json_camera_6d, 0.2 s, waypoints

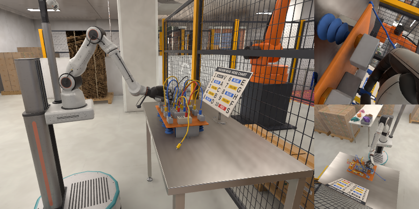R 123 -17 1316, 89 38 -24, 34 -22 92, 0, tips 25 51 154, 26 78 156, 9 64 89, -14 61 79, -31 59 72. Base. Camera 1368, -1 -96 -28
{"arm": {"position": [0.123, -0.017, 1.316], "rotation": [-0.292, 0.901, 0.319, 0.337, -0.215, 0.916], "gripper": 0.000, "thumb": [0.025, 0.051, 0.154], "index": [0.026, 0.078, 0.156], "middle": [0.009, 0.064, 0.089], "ring": [-0.014, 0.061, 0.079], "little": [-0.031, 0.059, 0.072]}, "base": [0.000, 0.000, 0.000]}

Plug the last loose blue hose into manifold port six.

{"arm": {"position": [0.122, -0.007, 1.318], "rotation": [-0.297, 0.899, 0.320, 0.340, -0.214, 0.916], "gripper": 0.000, "thumb": [0.030, 0.074, 0.142], "index": [0.030, 0.058, 0.144], "middle": [0.009, 0.064, 0.089], "ring": [-0.014, 0.062, 0.079], "little": [-0.031, 0.059, 0.072]}, "base": [0.000, 0.000, 0.000]}
